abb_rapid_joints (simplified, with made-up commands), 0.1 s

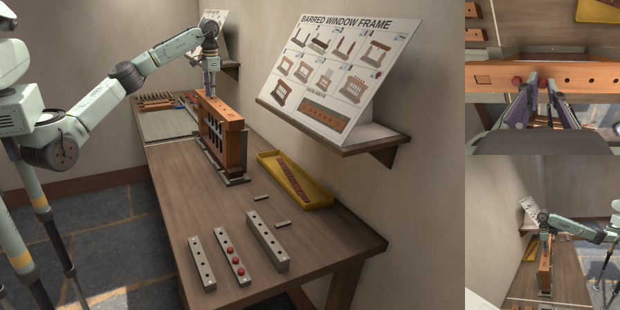R joints -48 112 77 46 -98 -114 -3, 803 241 294, 0 0 -100, 1 -100 0, 17. Torso joints 609. Base. Camera 444 -871 622, 33 81 -48, 93 -38 0
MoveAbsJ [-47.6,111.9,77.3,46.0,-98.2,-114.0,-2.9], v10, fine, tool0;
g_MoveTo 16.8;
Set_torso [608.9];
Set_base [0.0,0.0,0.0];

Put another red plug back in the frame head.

MoveAbsJ [-48.1,111.4,77.1,47.1,-98.1,-113.6,-3.5], v50, fine, tool0;
g_MoveTo 11.0;
